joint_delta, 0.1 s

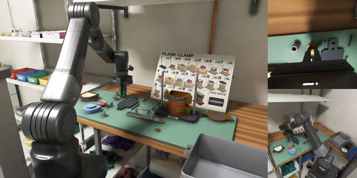R joints 0 51 67 0 61 19, 658 -63 30, 0 0 -100, -32 -95 0, 11. Torso joints 482. Base. Camera -401 -358 448, 92 20 -33, 20 -98 -2

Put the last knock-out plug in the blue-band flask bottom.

R500488497500515500489
